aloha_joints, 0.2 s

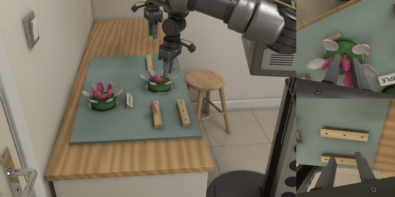R joints 116 34 -120 104 -71 17 -55, 525 -280 164, 0 0 -100, 53 -85 0, 38. L joints 108 -7 -113 108 -60 1 0, 429 -37 91, 13 -6 -99, 40 92 -1, 23. Torso joints 744. Base. Camera 299 1152 679, 15 -84 -51, -99 -16 -3
[1.881, -0.118, -1.978, 1.887, -1.049, 0.020, 0.003, 0.21, 2.027, 0.601, -2.093, 1.816, -1.239, 0.302, -0.957, 0.35, 0.744, 0.000, 0.000, 0.000]

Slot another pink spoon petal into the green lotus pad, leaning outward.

[1.873, -0.120, -1.984, 1.886, -1.046, 0.011, -0.005, 0.18, 2.028, 0.601, -2.092, 1.817, -1.239, 0.302, -0.956, 0.35, 0.744, 0.000, 0.000, 0.000]
